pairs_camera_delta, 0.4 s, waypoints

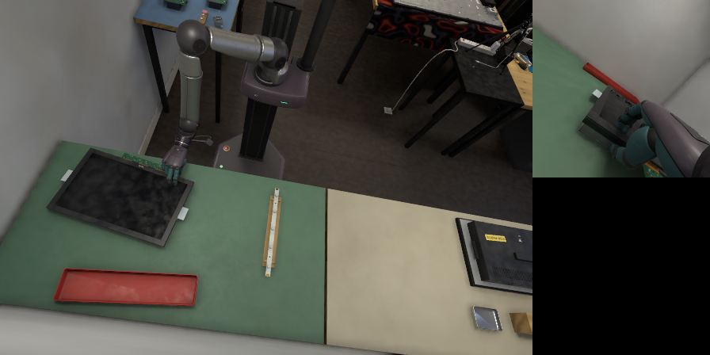R -372 8 1117, -28 80 54, -16 51 -84, 25, tips 15 26 124, 23 67 125, 6 66 125, -10 40 66, -21 39 60. Base. Camera 1922, 16 -46 -87

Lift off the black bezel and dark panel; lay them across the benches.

position x=+0 y=+1 z=+0 rotation rx=+0.2 ry=+0.1 rz=+0.1 grip=+10 thumb thumb_x=+0 thumb_y=-4 thumb_z=+0 index index_x=+0 index_y=+6 index_z=+0 middle middle_x=+1 middle_y=+7 middle_z=+0 ring ring_x=+0 ring_y=+0 ring_z=+0 little little_x=+0 little_y=+0 little_z=+0 | base forward=+0 left=-1 turn_left=+0.0
